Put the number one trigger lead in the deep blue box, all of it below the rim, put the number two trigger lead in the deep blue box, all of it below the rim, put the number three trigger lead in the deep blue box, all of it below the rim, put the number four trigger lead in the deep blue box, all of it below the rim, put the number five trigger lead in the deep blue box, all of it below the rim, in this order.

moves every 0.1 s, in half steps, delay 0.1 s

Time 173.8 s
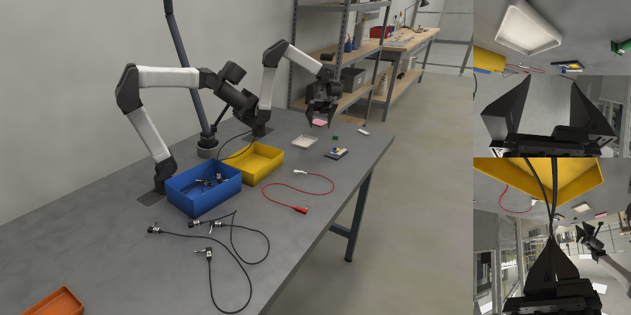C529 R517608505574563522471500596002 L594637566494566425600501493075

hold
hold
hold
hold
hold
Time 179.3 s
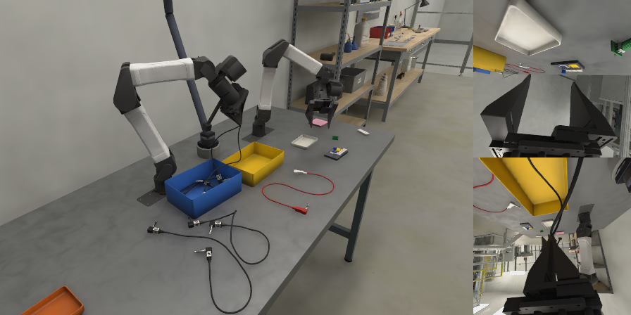C529 R498606502542577548422504563002 L594637566494566425600501493075

R346586383445452543500
R360604386444456539500
R370618388445458538500
R384612389453462528500
R398600390462466517500
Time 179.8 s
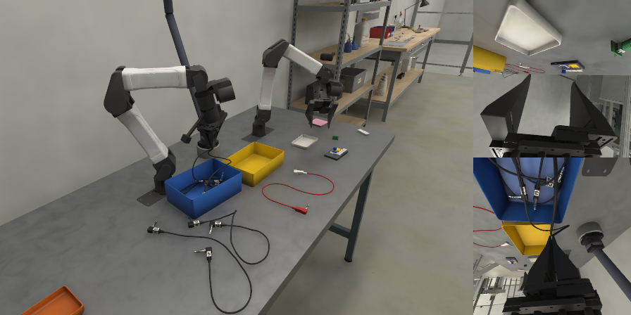C529 R477621485515594531411500545002 L594637566494566425600501493075

R407588395470470508500
R417580403477472504500
R432572414481476503500
R451566423486482502500
R468566427489494502500
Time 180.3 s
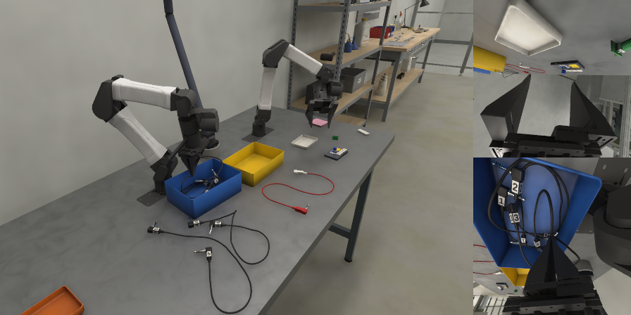C529 R461637468507598518408500538002 L594637566494566425600501493075

R483566430489504502500
R496560435490508501500
R502550445492508499500
R505534458492504499500
hold
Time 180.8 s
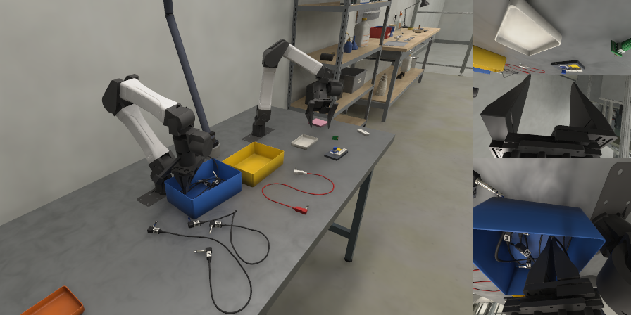C529 R456648457506599514411499546002 L594637566494566425600501493075

hold
R499508490496498501500
hold
hold
hold
